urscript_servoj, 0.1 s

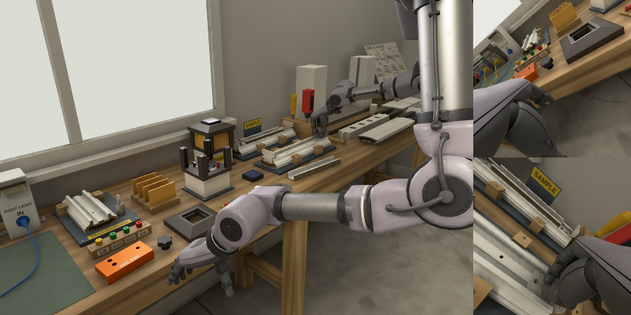R joints -5 35 79 25 -42 14, 425 -554 799, -4 -4 -100, 96 -27 -3, 1, tips 16 38 124, 21 55 125, 5 54 126, -12 41 61, -27 39 55. L joints -19 14 95 12 -38 2, 356 355 745, 0 0 -100, -100 0 0, 96, tips 15 12 123, 26 -105 124, 5 -106 125, -16 -106 122, -40 -102 103. Torso joints 548. Base. Camera -19 795 1264, 50 -78 -37, -85 -53 -4
servoj([-0.0922, 0.6105, 1.3766, 0.4352, -0.7267, 0.2463]) # right
rq_move(251) # right
set_thumb([0.016, 0.038, 0.124]) # right
set_index([0.021, 0.055, 0.125]) # right
set_middle([0.005, 0.054, 0.126]) # right
set_ring([-0.012, 0.041, 0.061]) # right
set_little([-0.027, 0.039, 0.055]) # right
servoj([-0.3355, 0.2450, 1.6540, 0.2181, -0.6703, 0.0332]) # left
rq_move(0) # left
set_thumb([0.015, 0.012, 0.123]) # left
set_index([0.026, -0.105, 0.124]) # left
set_middle([0.005, -0.106, 0.125]) # left
set_ring([-0.016, -0.106, 0.122]) # left
set_little([-0.040, -0.102, 0.103]) # left
set_torso([0.548])
set_base([0.000, 0.000, 0.0000])

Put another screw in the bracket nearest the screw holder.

rq_move(241) # right
set_thumb([0.016, 0.036, 0.125]) # right
set_index([0.021, 0.057, 0.125]) # right
set_middle([0.005, 0.056, 0.126]) # right
set_ring([-0.011, 0.041, 0.061]) # right
set_base([0.000, 0.000, 0.0004])
